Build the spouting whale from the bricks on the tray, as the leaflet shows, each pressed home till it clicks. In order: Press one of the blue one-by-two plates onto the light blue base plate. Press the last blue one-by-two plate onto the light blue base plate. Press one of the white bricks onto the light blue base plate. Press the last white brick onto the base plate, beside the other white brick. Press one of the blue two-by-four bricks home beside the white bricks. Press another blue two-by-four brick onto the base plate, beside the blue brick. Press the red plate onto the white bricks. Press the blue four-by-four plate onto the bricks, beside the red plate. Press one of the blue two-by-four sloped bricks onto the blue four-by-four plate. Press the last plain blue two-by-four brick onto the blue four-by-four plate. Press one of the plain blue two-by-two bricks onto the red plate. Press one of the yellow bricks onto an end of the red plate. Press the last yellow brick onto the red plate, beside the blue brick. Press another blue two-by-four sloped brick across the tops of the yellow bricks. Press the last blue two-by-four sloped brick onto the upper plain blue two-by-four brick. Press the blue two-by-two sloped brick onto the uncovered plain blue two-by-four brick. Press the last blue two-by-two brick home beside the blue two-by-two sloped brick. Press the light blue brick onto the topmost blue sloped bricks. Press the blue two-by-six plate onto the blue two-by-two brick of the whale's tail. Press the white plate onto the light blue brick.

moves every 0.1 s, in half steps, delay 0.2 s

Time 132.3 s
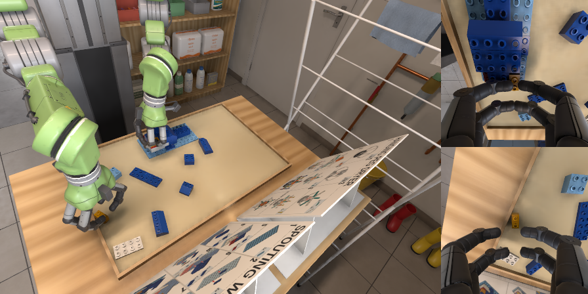C546 R448634319500600500544500590025t518475630i518517631m482516631r482484631e402576381 L462635381485598488560500420006t518512631i518490628m482494629r482506629e456604459

Rt500502499i500495498m500495498r500505498
Rt500502500i500499500m500499500r500501500
Rt500506500
R500502503t500502500i500499500m500499500r500501500 Lt500496497i500503500m500503498r500497498
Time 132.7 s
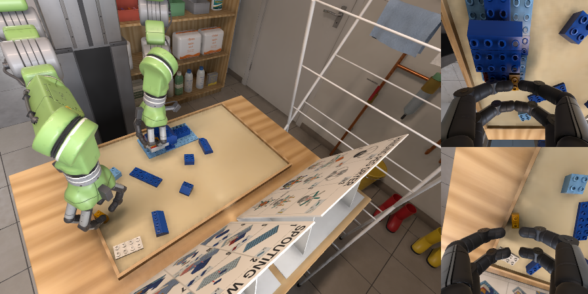C546 R448634319500600500544500590016t518480630i518513630m482513630r482488630e402576381 L462635381485598488560500420006t518512631i518490628m482494629r482506629e456604459

R500524503t500502500i500501500m500501500r500499500 L502500504t500499499i500501500m500501499r500499499
R502546504t500502500 L500496503501500498500t500501500i500499500m500499500r500501500
R501546506r500498501 L501492498512500484500t500502500m500499500r500501500
R499534504 L503490492523500470500t500503500i500498500m500498500r500502500
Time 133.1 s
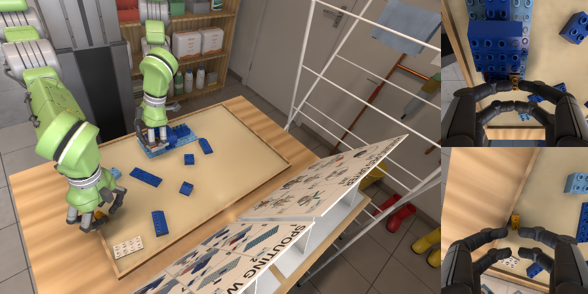C546 R448639320500600500544500590013t518484630i518514630m482513630r482487630e402578381 L462635382485598489560500420006t518512631i518490628m482493629r482507629e456603458

R499518502 L505492491517500475500t500502500i500498500
R499506502 L506498492t500499500i500498501m500495500r500504500
L505504496t500499500i500499502m500496501r500504501
L503510502t500499500m500496501
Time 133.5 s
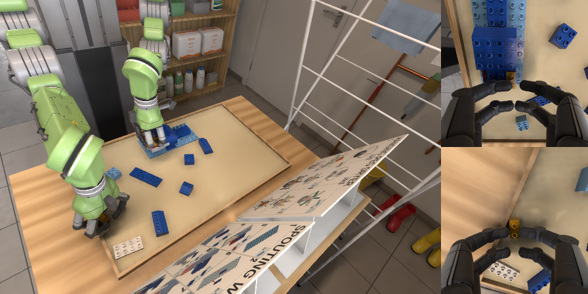C546 R448644320500600500544500590012t518486630i518514630m482514630r482486631e402581382 L464634380500600500560500420011t518514631i518488628m482491629r482509629e455598452

L500512503r500502501
L500514503
L499516502i500498503
L499520502
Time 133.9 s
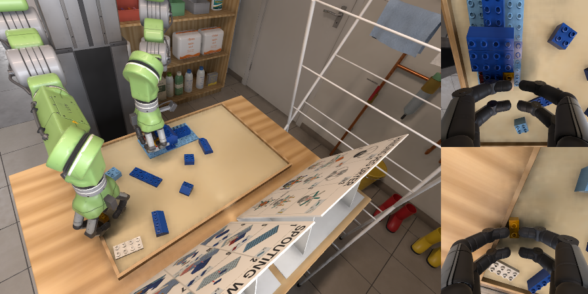C546 R448644320500600500544500590012t518486630i518514630m482514630r482486631e402581382 L464636380500600499560499420009t518514631i518489627m482487630r482512630e455599452

Li500497506
Li500496508
L500506500i500496509
L500498500i500495510
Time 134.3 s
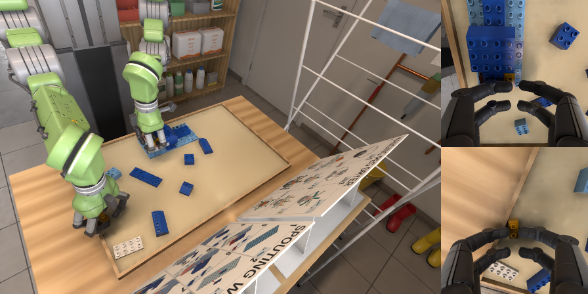C546 R448644320500600500544500590012t518486630i518514630m482514630r482486631e402580382 L464637380500600499560499420008t518514631i518489625m482487630r482512631e455599452

L500496500i500495509
L499494502
hold
hold
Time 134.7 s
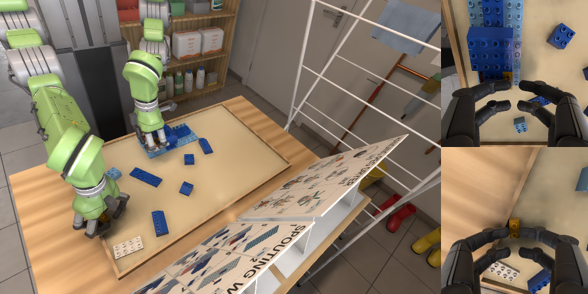C546 R448644320500600500544500590012t518486630i518514630m482514630r482486631e402581382 L465635379500600500560500420011t518514631i518487632m482487630r482512631e455598452

Le500472507
Li500496502
Rt500503500i500498500m500498500r500503499 L499500504t500499500i500497502m500501500
R499500502t500505500i500495500m500496500r500505499 L502492504500494500500i500497501
Rr500505500 L508484506500484500500
R500500503t500504500i500495500m500496500r500505500 L520484510500464500500i500500498
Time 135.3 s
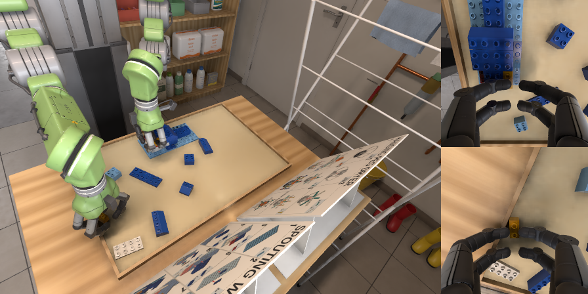C546 R448644320500600500544500590010t518487630i518513630m482513630r482487630e402581382 L465634380500600500561500420010t518513631i518487633m482487630r482512631e455598452

Rt500503500i500495500m500496500r500504500 L532490514500444500500i500502497
Rt500503500i500495500m500496500r500505500 L545494517500424500500
Rt500499500i500501500m500496500 L551496519500408500500
R499500502t500501499i500497498m500499499r500501499 L555496520500402500500i500501499
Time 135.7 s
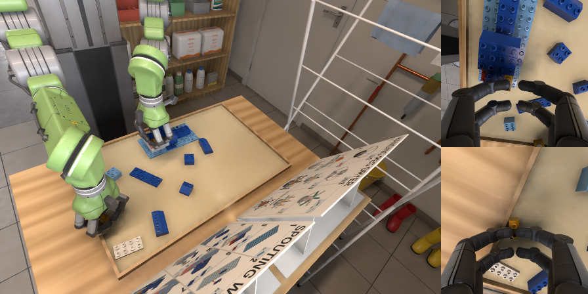C546 R448644320500600500544500590001t518491631i518509631m482508630r482493630e402581382 L470632382500600500583500444010t518513631i518486632m482488630r482512631e457597453

Rt500503497i500494496m500496497r500504497 L555496520500400500500
Rt500504497i500493496m500495496r500505496 L555496520500398500500
L556498523500400500500
L556500523500400500500
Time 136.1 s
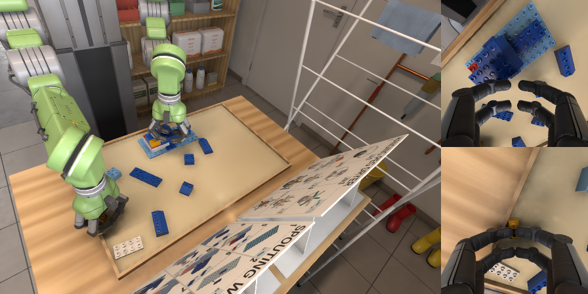C546 R448644320500600500544500590001t518491630i518508631m482507630r482494630e402581382 L482631386500600500599500514009t518513631i518487631m482488630r482513631e460597454

Rt500504498i500494497m500496498r500504498 L554500521500398500500
R499496502t500503499i500495498m500497499r500503499 L555502520500398500500
R499490502t500502499i500496498m500498500r500501499 L555504520500400500500
R500476507500504500500 L555504520500400500500
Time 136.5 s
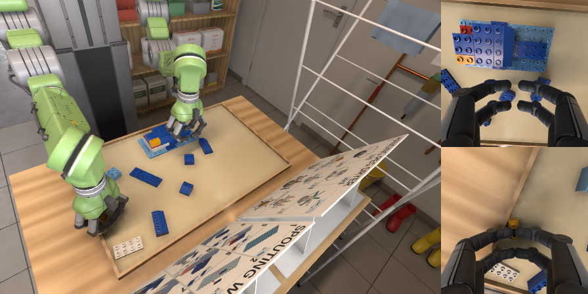C546 R448644320500600500544500590001t518491631i518508631m482507629r482494629e402581382 L494631390500600500562501578009t518513631i518487630m482488630r482513631e464597455

R501464516500510500500m500498499r500502499 L554504521500400500500
R502464537500528500500 L548504519500410500500
R505468559500548500500 L539506518500426500500
R507472586500568500500 L527506514501448498500
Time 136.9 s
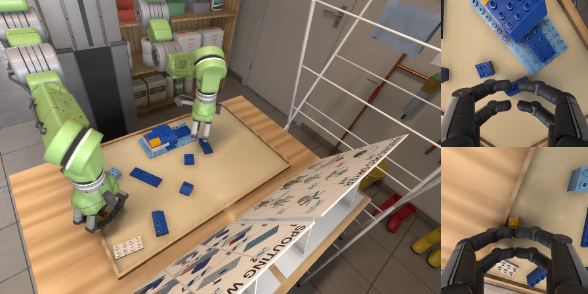C546 R448639322500600500550500587001t518491631i518508631m482507630r482494630e401580385 L506633394499600500493500600009t518513631i518487630m482488630r482513631e468598455

R508474607502584501500t500503498i500495497m500497498r500504498 L517506508501468498500
R510476619502594501500t500504498i500494497 L506504505498486499500
R511478620502598501500m500496498r500505498 L500500503498496499500
R511480620502598501500t500504497i500493496m500495498r500505497
